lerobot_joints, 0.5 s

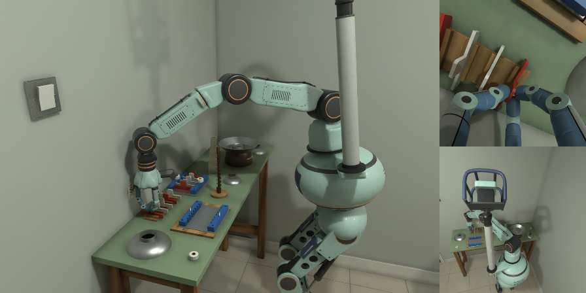R joints -28 63 51 -5 59 -51, 574 319 47, 0 0 -100, 15 99 0, 6, tips 0 -13 147, 9 6 146, -7 5 147. Torso joints 265. Base. Camera 126 1280 634, 19 -92 -33, -98 -19 -2
{"j1.pos": -27.9, "j2.pos": 63.4, "j3.pos": 50.5, "j4.pos": -4.9, "j5.pos": 58.5, "j6.pos": -51.3, "grip.pos": 4, "thumb_x.pos": 0.0, "thumb_y.pos": -12.8, "thumb_z.pos": 147.4, "index_x.pos": 9.4, "index_y.pos": 5.8, "index_z.pos": 146.5, "middle_x.pos": -7.4, "middle_y.pos": 5.1, "middle_z.pos": 147.4, "t1.pos": 265.0, "forward.pos": 0.0, "left.pos": 0.0, "turn_left.pos": 0.0}

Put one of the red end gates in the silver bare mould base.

{"j1.pos": -28.5, "j2.pos": 59.9, "j3.pos": 55.2, "j4.pos": -5.1, "j5.pos": 57.5, "j6.pos": -50.5, "grip.pos": 0, "thumb_x.pos": 0.0, "thumb_y.pos": -0.8, "thumb_z.pos": 142.0, "index_x.pos": -2.4, "index_y.pos": -2.1, "index_z.pos": 140.2, "middle_x.pos": 3.1, "middle_y.pos": -1.7, "middle_z.pos": 140.1, "t1.pos": 265.0, "forward.pos": -0.3, "left.pos": -0.1, "turn_left.pos": 0.0}
